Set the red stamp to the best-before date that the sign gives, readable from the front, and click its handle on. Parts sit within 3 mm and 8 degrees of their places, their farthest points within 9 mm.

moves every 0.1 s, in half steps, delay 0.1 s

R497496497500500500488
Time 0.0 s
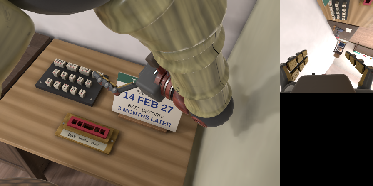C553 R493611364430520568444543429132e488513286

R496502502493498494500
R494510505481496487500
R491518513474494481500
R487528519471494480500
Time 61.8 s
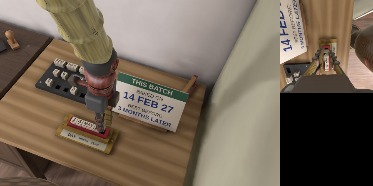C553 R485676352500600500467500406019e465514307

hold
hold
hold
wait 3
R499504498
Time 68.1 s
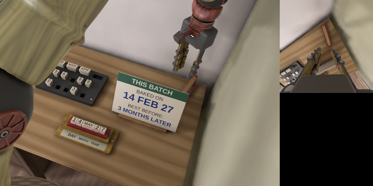C553 R552653393499600499567500426040e494529322

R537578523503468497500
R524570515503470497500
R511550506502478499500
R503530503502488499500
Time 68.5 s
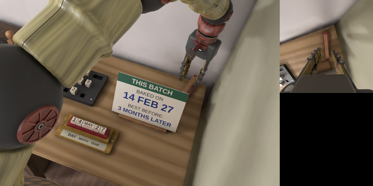C553 R560668398499600499581500441040e502543329

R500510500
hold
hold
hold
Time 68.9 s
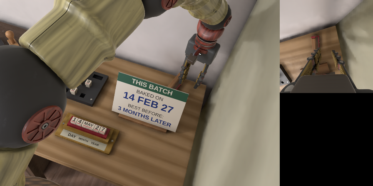C553 R560672398500600500584500445040e503546331

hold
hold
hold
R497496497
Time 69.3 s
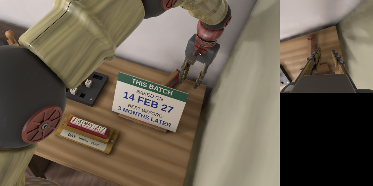C553 R560672398500600500584500445040e503546331

hold
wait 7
R490496502500504500490
R480494509500508500500
R462494517500508500500
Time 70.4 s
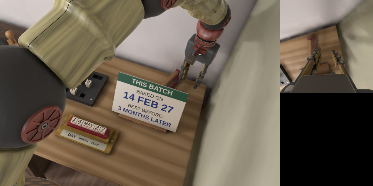C553 R560672399500600500583500444040e503546331

R449492523500508500500
R440494527500508500500
R441494529502508499500
R452506524502508499500
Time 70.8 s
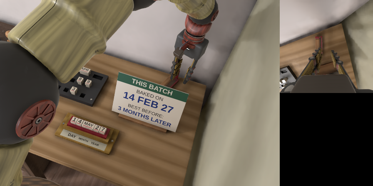C553 R550672404500600500580500439030e498544333

R467520515500508500500
R483542506
R494554501
R498556496
